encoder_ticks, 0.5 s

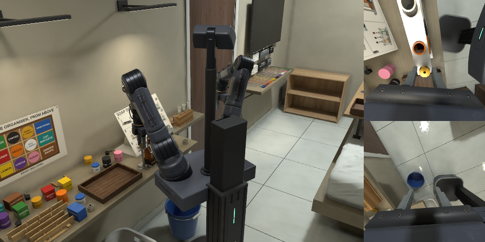R joints 34 15 8 95 -22 63 70, 402 -440 196, 0 0 -100, -100 -4 0, 55. L joints -18 16 -9 124 -24 47 -60, 351 182 151, 0 0 -100, -100 -6 0, 37. Torso joints 582. Base. Camera -1052 829 982, 76 -50 -41, -56 -83 -2
2433,2221,2141,3126,1794,2763,2849,55,1843,2226,1947,3455,1777,2581,1366,37,582,0,0,2048

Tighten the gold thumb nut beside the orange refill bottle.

2433,2221,2141,3126,1794,2763,2849,55,1745,2232,1835,3456,1816,2568,2029,37,582,0,0,2048
